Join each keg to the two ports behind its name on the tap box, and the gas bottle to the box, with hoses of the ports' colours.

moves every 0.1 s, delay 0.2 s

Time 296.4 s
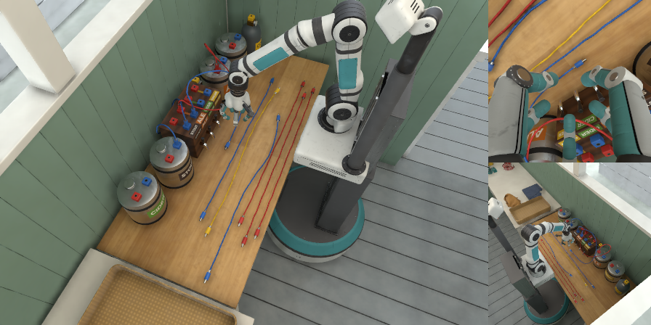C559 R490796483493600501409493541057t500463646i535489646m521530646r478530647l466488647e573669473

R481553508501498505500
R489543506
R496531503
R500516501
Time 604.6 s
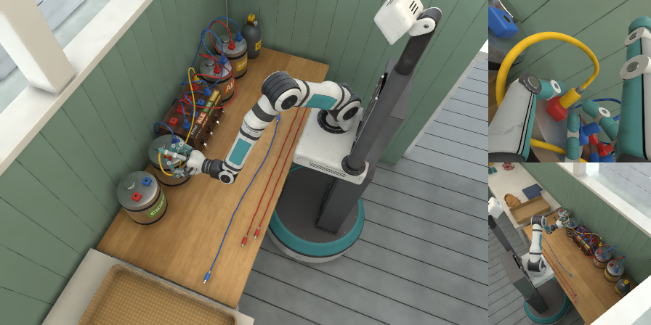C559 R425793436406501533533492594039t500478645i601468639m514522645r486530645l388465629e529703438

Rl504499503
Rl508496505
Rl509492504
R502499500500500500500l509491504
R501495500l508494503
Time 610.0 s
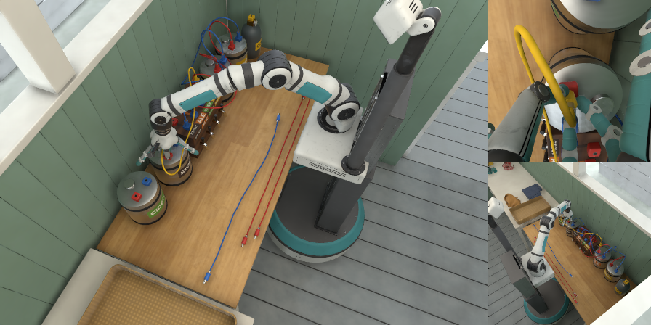C559 R422792439490600498473499596015t500485647i612464630m509512647r490513647l389464630e524700458

Ri494502505l506502505
Rt500506497i494502505m496494497l506502505
Rt500509495m494492495r505493496l506502504
Rt500520487i499500501m488483488r511485489l505502503
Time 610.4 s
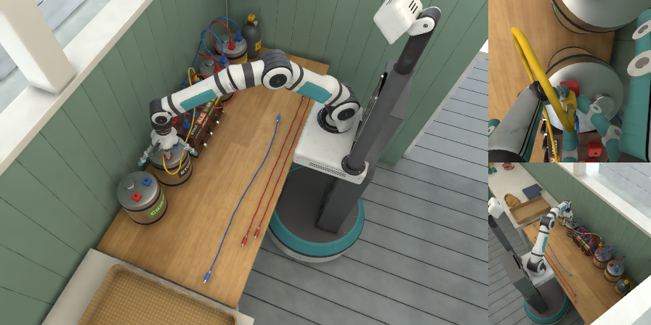C559 R422792439490599498473499596014t500486647i605466636m509512647r490513647l395466636e524700458

Rt500531475i501500499m482475478r517476479l504501502
Rt500535470i500500499m479472473r519473475l506502504
Ri499500501l506502504
Rt500533472i499500500l507502504
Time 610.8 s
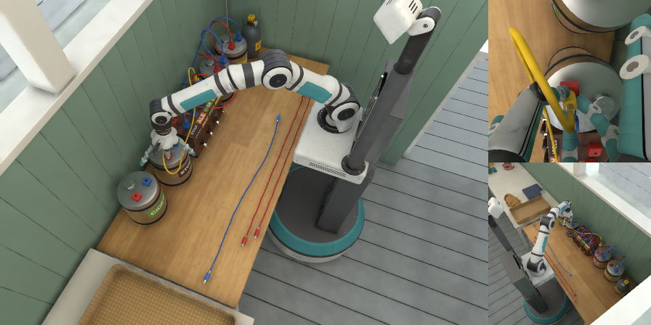C559 R422792439490599498473499596012t500488646i602467638m509511647r491512646l402468640e524700458

hold
hold
Ri495502503l503501501
Ri493502504
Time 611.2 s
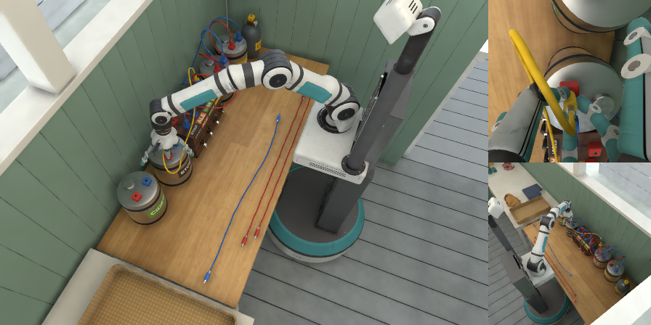C559 R422792439490599498473499596011t500488645i599468640m509511646r491512646l408470644e524700458

hold
Ri495502503
hold
Ri497501501
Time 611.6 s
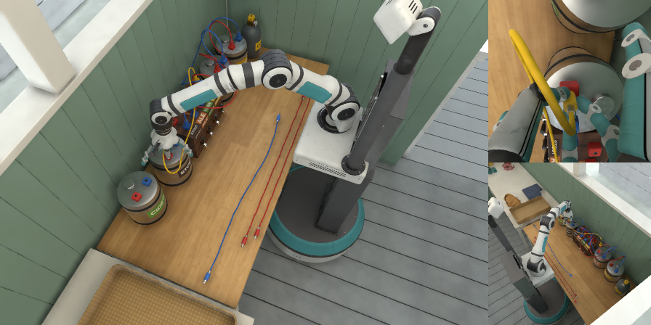C559 R422792439490599498473499596011t500488645i593470643m509511646r491512646l411471645e524700458

hold
hold
Ri499500500r519474475
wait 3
Ri493502502m478473473l507502502
Ri478507507l522507507
Ri478507507l522507507
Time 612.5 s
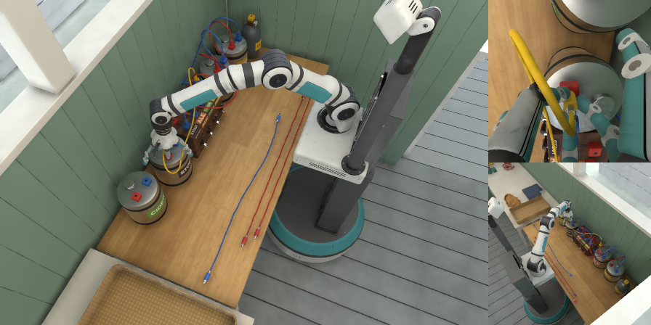C559 R422792439490599498473499596011t500488645i588471645m509511646r491512646l412471645e524700458

Ri478508505l523507505
Ri477508503l522507503
Ri481506501l518506501
Ri485505499l514505499
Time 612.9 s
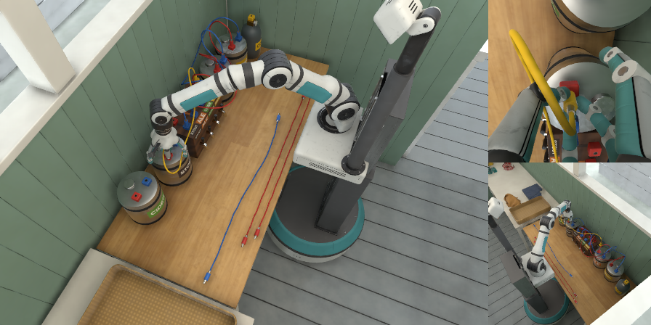C559 R422792439490599498473499596011t500488645i562480652m509511646r491512646l439480652e524700458

Ri490503498l509503498
hold
hold
R502489500
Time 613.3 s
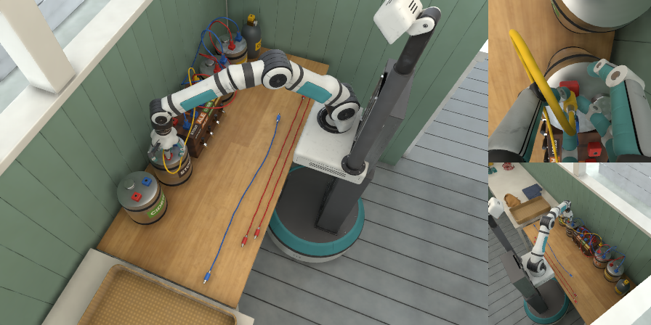C559 R422792439490599498473499596011t500488645i547485651m509511646r491512646l453484651e524700458

R502477500
R502459500
R504446502
R513437507500500501500
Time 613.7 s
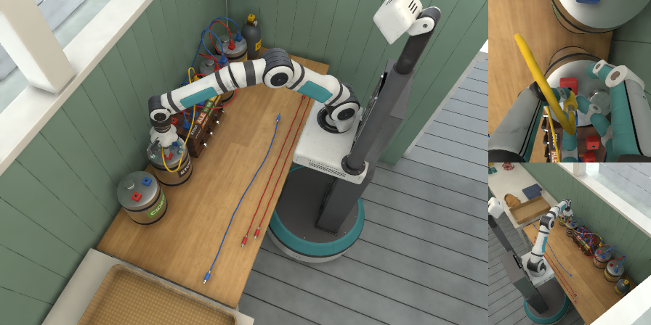C559 R422784439490599498473499596011t500488645i545485651m508511646r491512646l454485651e526698458

R525436514500501502500
R536438521499501504500
R542443526499502505500
R544445530499503505500
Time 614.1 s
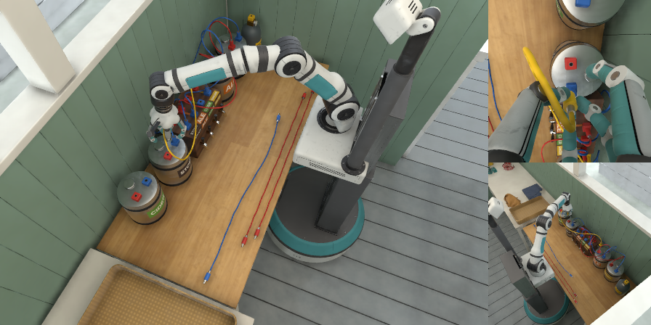C559 R429761443488599498474499597011t500488645i545485651m508511646r491512646l454485651e534689461

R543447533500504505500
R541448537500505505500
R540449541500506505500
R537451545500507506500
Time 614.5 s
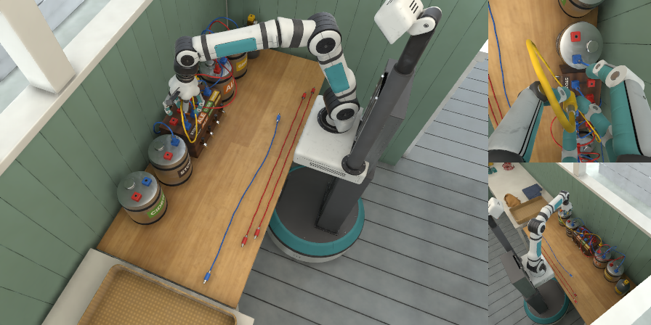C559 R446738455479598498478497598011t500488645i545485651m508511646r491512646l454485651e558674467

R535454549500509506500
R533457554501511505500
R531461557501512505500
R528465561502513505500
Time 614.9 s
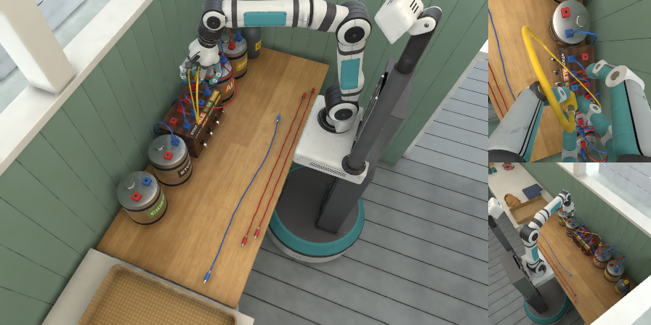C559 R462718475470595500490497599011t500488645i545485651m508511646r491512646l454485651e580668471

R526469564502514504500
R524473566502514503500
R523476568502515503500
R522480570502516503500
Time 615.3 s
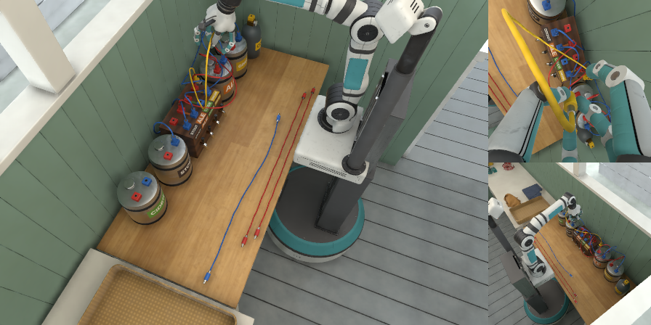C559 R474702504464593509512495599011t500488645i545485651m508511646r491512646l454485651e592667471

R521484572503516502500
R521490573503516501500
R520493573502515501500
R519498574502515501500
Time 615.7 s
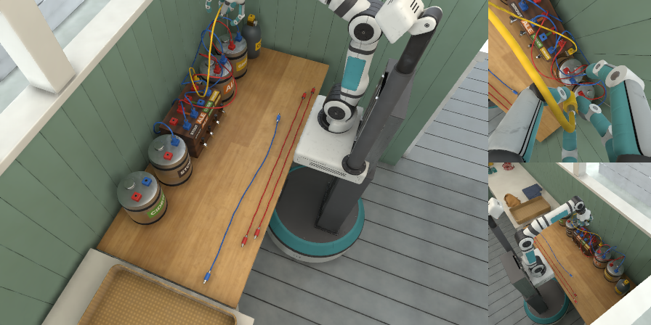C559 R484695533464591520534493594011t500488645i545485651m508511646r491512646l454485651e591667472

R519503574502514500500
R519509574501513499500
R518513573501512498500
R517520572500512498500
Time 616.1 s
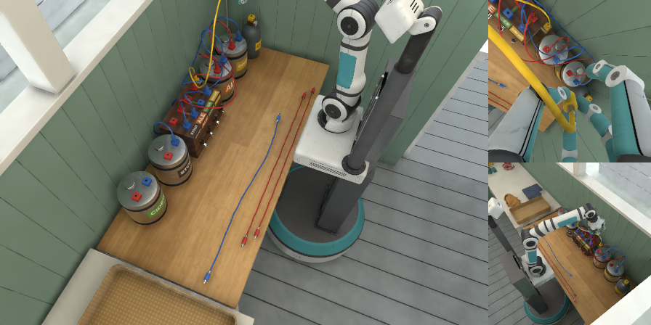C559 R491695560468591527550492586011t500488645i545485651m508511646r491512646l454485651e585667477

R516526569500511498500
R516534567499509498500
R515539563498508497500
R514544560498507497500
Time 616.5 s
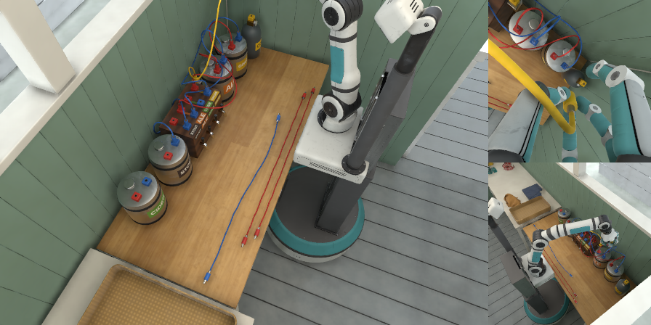C559 R499705590475592531563491577011t500488645i545485651m508511646r491512646l454485651e576671491

R513547556498506497500
R512551553497505497500
R511554550496505497500
R510556547496505497500
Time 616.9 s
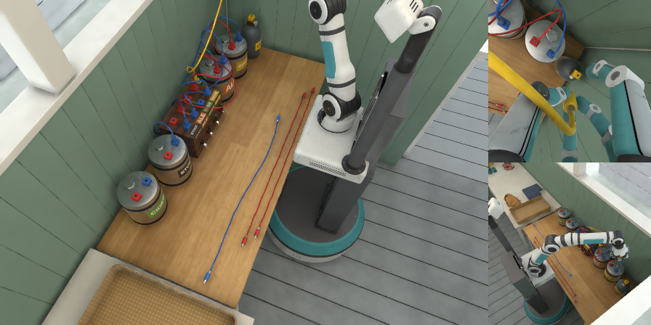C559 R505724615482594528570492571011t500488645i545485651m508511646r491512646l454485651e569679509

R510556545497504497500
R509556541497503498500
R508554536497503498500
R505549523496503494500
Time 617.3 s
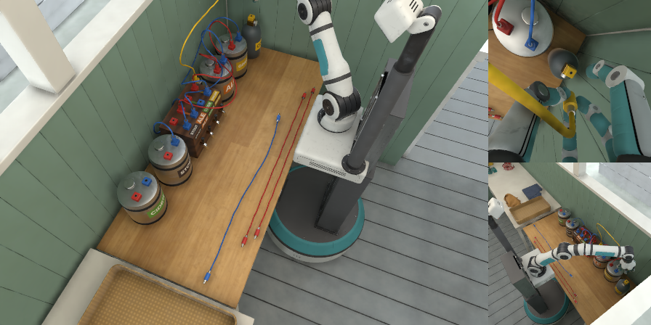C559 R510751637489597522574493567011t500488645i545485651m508511646r491512646l454485651e562699532

R503543511496502491500
R500533502497501493500
R500523499
R501511498500500499500
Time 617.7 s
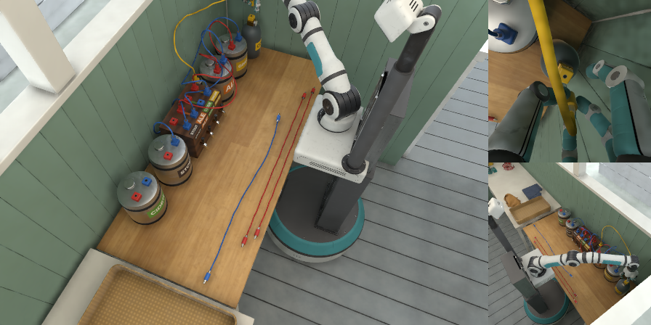C559 R511771644498599516575490565011t500488645i545485651m508511646r491512646l454485651e557717542

hold
hold
hold
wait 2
R500498497
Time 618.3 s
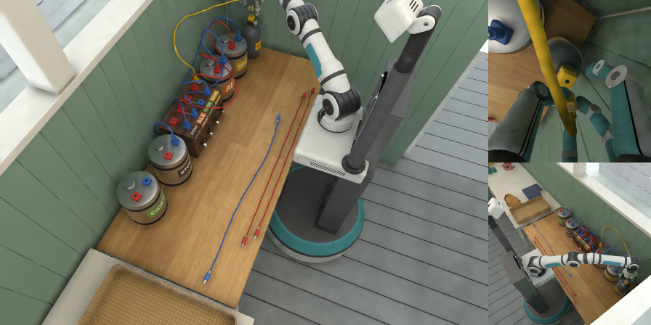C559 R511774644499599516575490565011t500488645i545485651m508511646r491512646l454485651e557717542

hold
R500498497
hold
hold
R500507500500491499500
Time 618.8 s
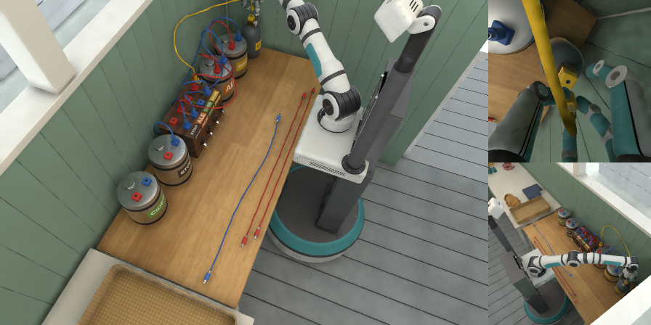C559 R511774643499599516575490565011t500488645i545485651m508511646r491512646l454485651e557716542

R500514502499483498500
R501515501499487499500
R501510500
R501505498
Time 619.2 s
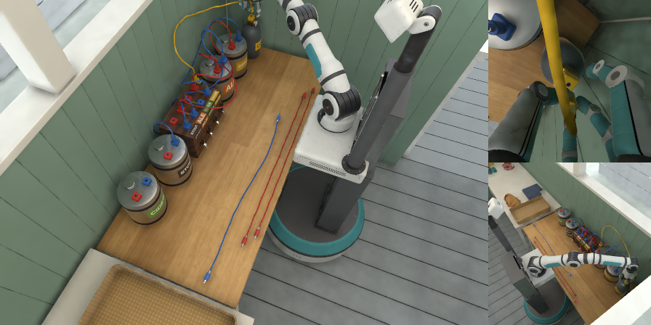C559 R511778644499599515565489576011t500488645i545485651m508511646r491512646l454485651e557719543

R500504498
R500505498
R501507499
R501507498
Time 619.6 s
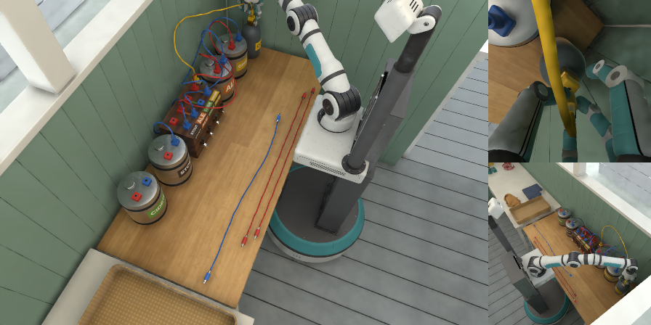C559 R511780644498599515563489577011t500488645i545485651m508511646r491512646l454485651e557718543

hold
hold
R501507499
hold
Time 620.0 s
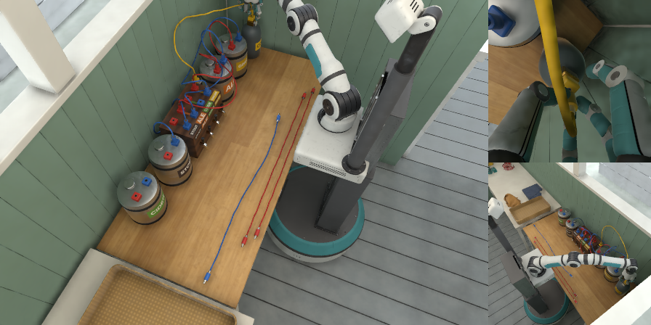C559 R511780644498599516563489576011t500488645i545485651m509511646r492512646l454485651e557718543

hold
R501506498
R501505499
R501504499
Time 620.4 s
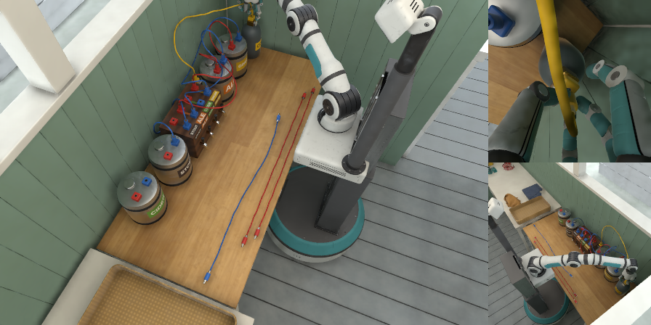C559 R511780644498599516563489577011t500488645i545485651m509511646r492512646l454485651e557719543

R501503499
R502502499
R503502498
R502501497
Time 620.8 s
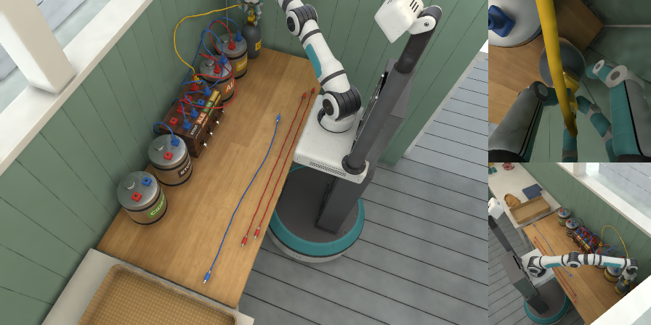C559 R511780644498599516563489577011t500488645i545485651m509511646r491512646l454485651e557719543

R500500497
R500500498
R500499498
hold
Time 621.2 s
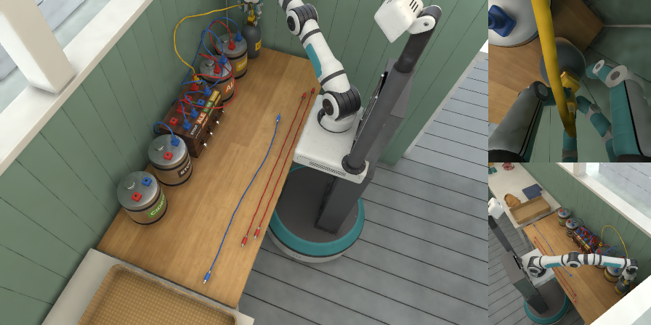C559 R511780644498599515563489577011t500488645i545485651m509511646r491512646l454485651e557718543

R500500499
R500502499
hold
hold
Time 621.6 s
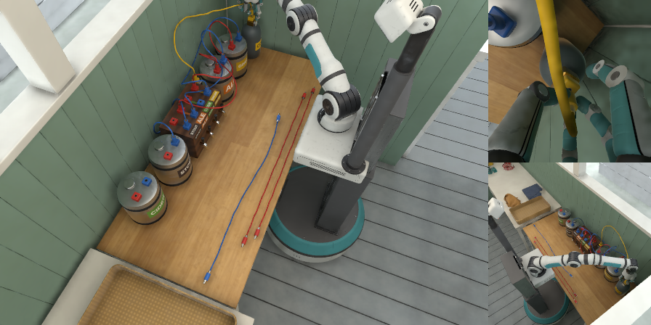C559 R510780644498599515564489576011t500488645i545485651m509511646r491512646l454485651e557719543

R501500499
R501501498
R501502498499500501500
R501502499499500502500
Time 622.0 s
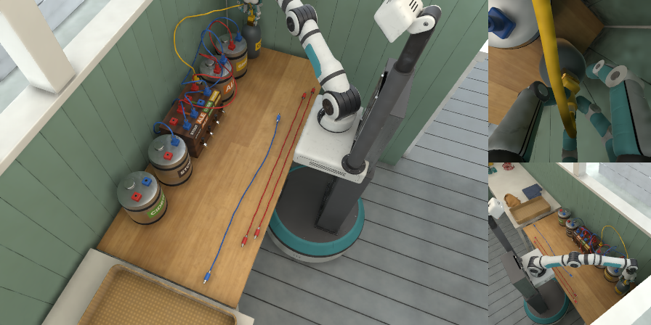C559 R510781644498599515564489577011t500488645i545485651m509511646r491512646l454485651e557719543

hold
R501502498499500501500
R501503498499500501500
hold
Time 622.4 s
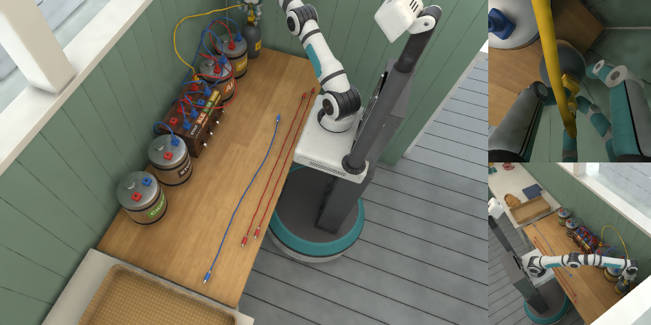C559 R510781644496599514564491577011t500488645i545485651m509511646r491512646l454485651e557719543

R500504499499500501500
R500503499
R501502498500500501500
R500501498
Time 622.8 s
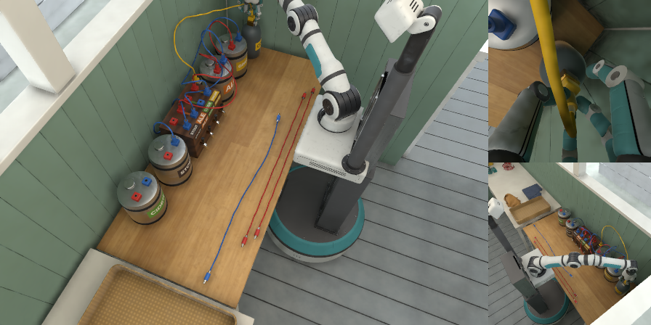C559 R510781644495599514564493577011t500488645i545485651m509511646r491512646l454485651e558720544

hold
R500500498
R502499498
R501500497
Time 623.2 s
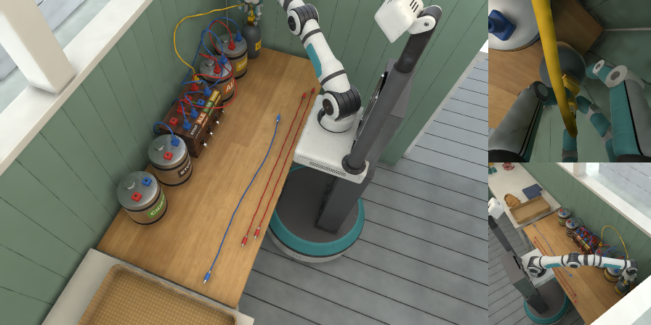C559 R510781644494599514564493576011t500488645i545485651m509511646r491512646l454485651e558718543

R500499497
R500498496
R500499496
R500501497
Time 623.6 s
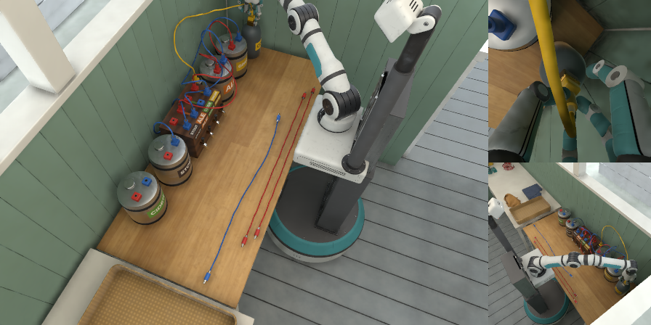C559 R510781644494599514564493576011t500488645i545485651m509511646r491512646l454485651e558717543

R500502497
R500503497
R500504498
hold
hold
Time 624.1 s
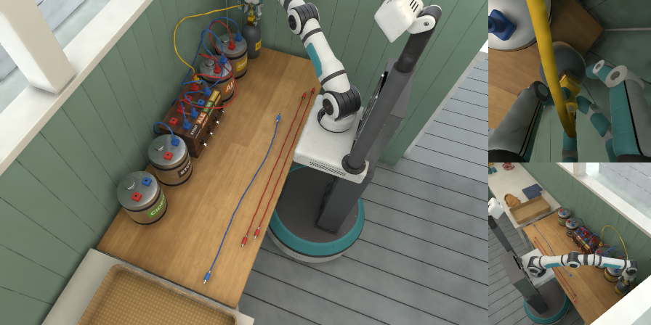C559 R510781644494599514564493576011t500488645i545485651m509511646r492512646l454485651e558717543

R500504498
hold
hold
hold
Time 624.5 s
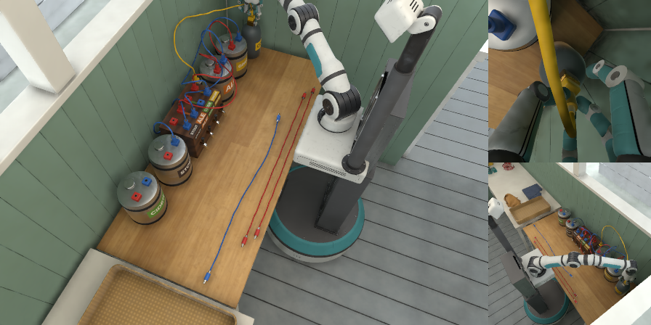C559 R510781644494599514564493576011t500488645i545485651m509511646r491512646l454485651e558718543

R500503498
R499502497
R499502498
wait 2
R500503498
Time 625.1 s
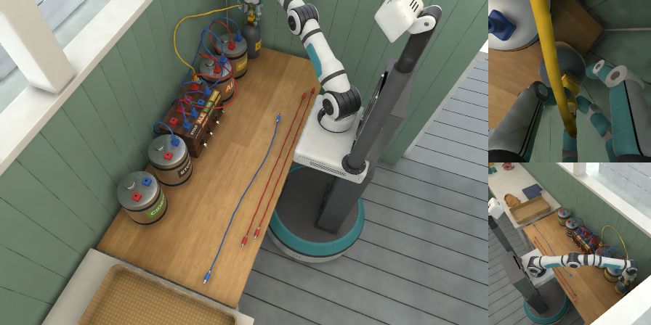C559 R510781644494599514564493576011t500488645i545485651m509511646r491512646l454485651e558718543

hold
R499501498
R499501499
hold
R500501499
R500502499
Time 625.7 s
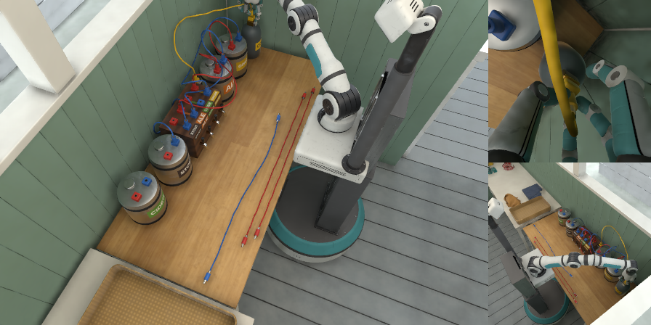C559 R510781644494599514564493576011t500488645i545485651m508511646r491512646l454485651e558719544

hold
R500503498
R500503498499500500500
R500503499
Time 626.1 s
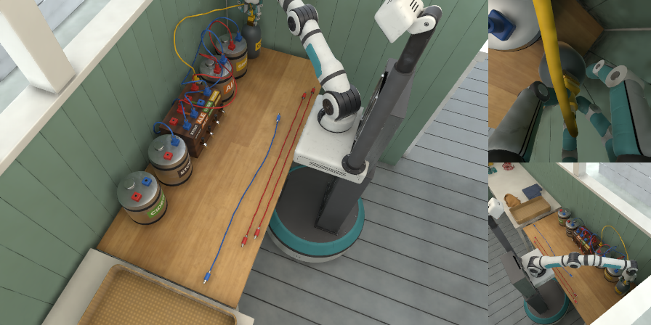C559 R510781644494599514564493576011t500488645i545485651m508511646r491512646l454485651e558719544

R500503499499500501500
R500503498499500501500
hold
R500504498499500500500
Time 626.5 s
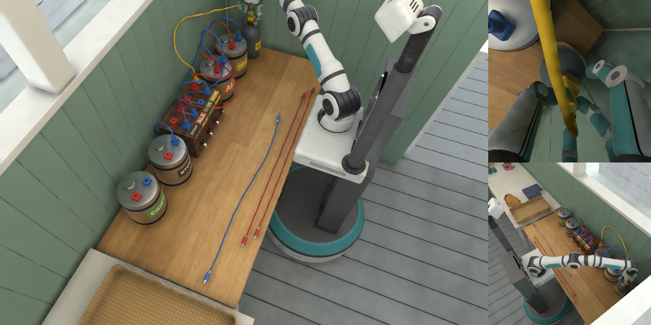C559 R510782644494599513564494576011t500488645i545485651m508511646r491512646l454485651e558720544

R501499499500500500500
hold
R500499499
hold
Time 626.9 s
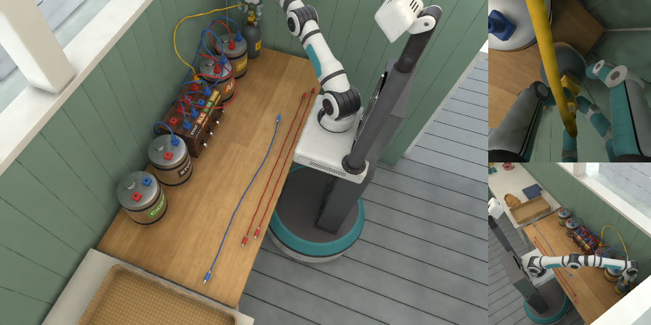C559 R510782645494599512564494576011t500488645i545485651m508511646r491512646l454485651e558721545

hold
R500505498
R500512498
R501518499
R500522499
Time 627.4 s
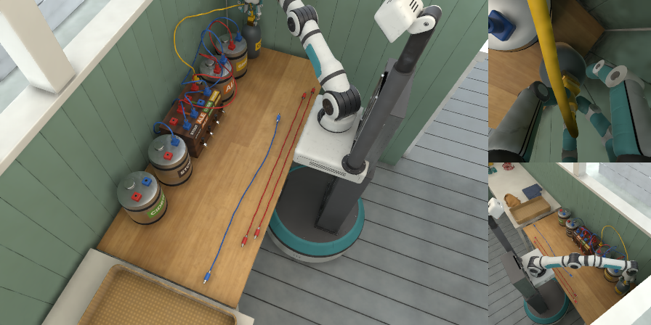C559 R510782644494599513564494576011t500488645i545485651m508511646r491512646l454485651e558720544

R500520499
hold
R500513499
R501508498
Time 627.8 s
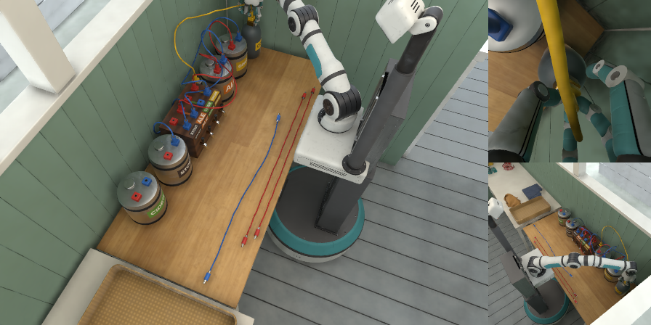C559 R510784645493599514564494576011t500489644i545485651m509512647r491513645l454485651e558720544

R501504498
R501501498
R501500498
hold
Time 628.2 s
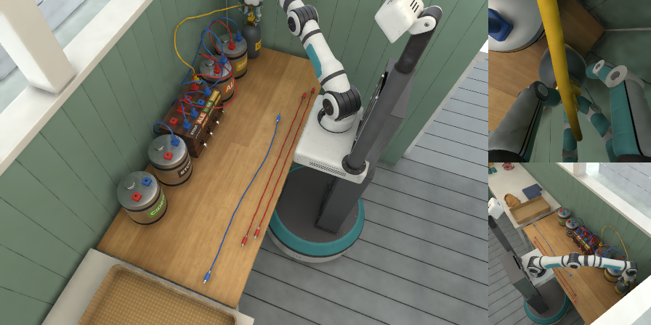C559 R510784645494599513564494576011t500489644i545485651m509512647r491513646l454485651e558720544

hold
Rt500504493i509497496m500501497r498503498l491497496
Rt500486498m506508500r494508500
Rt500487497i510497497l491497496
Rt500487496m506508499r494507499
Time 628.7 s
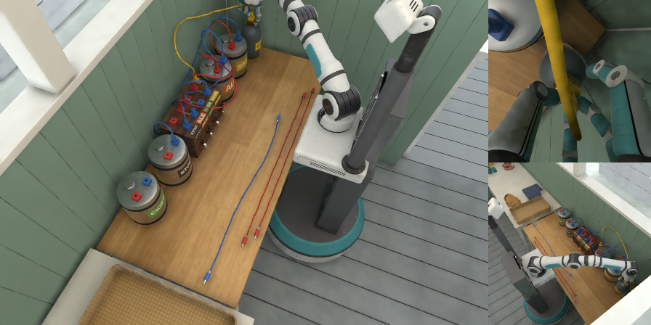C559 R510784645494599513564494576014t500488643i548484649m509513646r491515645l451484649e558720544

Rt500477502m507509500r493509500
Rt500469506m508511501r491512502
R500499499t500469506m509513502r489514503
Rt500480503m510513501r489514502
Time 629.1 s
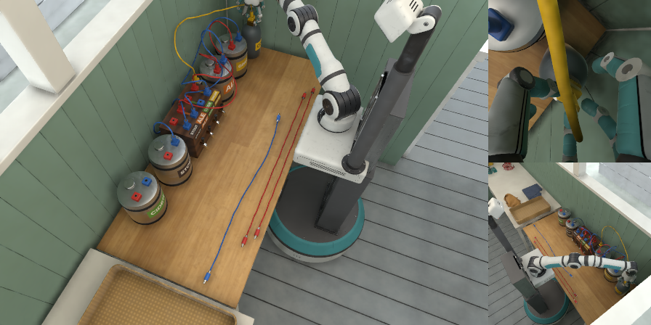C559 R510784644494599512564494576044t500467641i556482647m517523645r483524644l444482646e558720544

Rt500491501m510513501r490514501
Rm510513500r490514500
Rm509512499
hold
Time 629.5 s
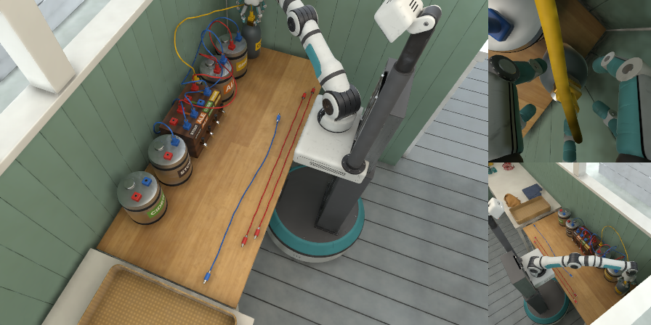C559 R510784645494599512564494576084t500442646i556482647m526536647r472538647l444482646e558720544

R501496498
R501485498502500501500m501502500
R501472498504500502500
R501459498505500502500
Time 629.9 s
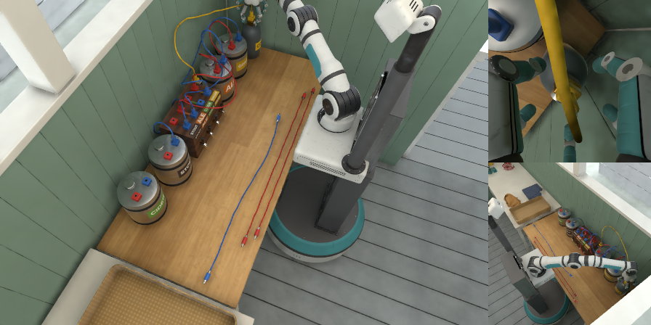C559 R510783644494599513564494576102t500441646i556482647m535547646r466548647l444482646e558719544

R501452498506500503500
R500450498506500503500
R501450498506500503500
R501452498506500503500
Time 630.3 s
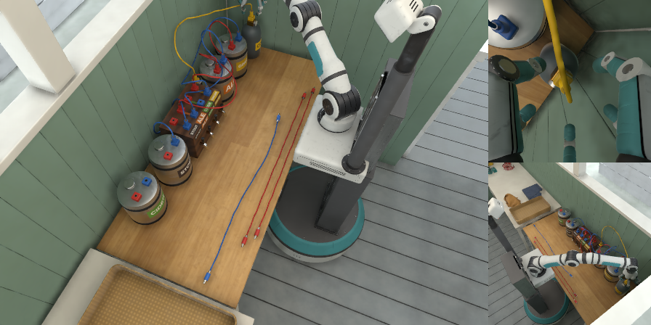C559 R510769645491598519564491576102t500441647i556482647m535548646r465548647l444482646e560711540

R501457498505500503500
R501473498503500502500
hold
hold
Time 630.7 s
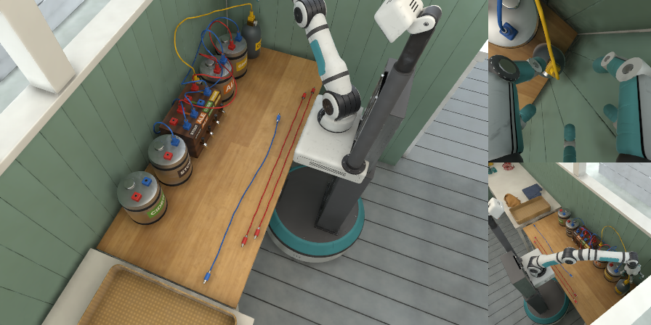C559 R510747645486595528565488575102t500441647i556482647m535548647r465548647l444482646e562704536

hold
hold
hold
R509495495t500504500i548484489m498497500r502497500l452485490
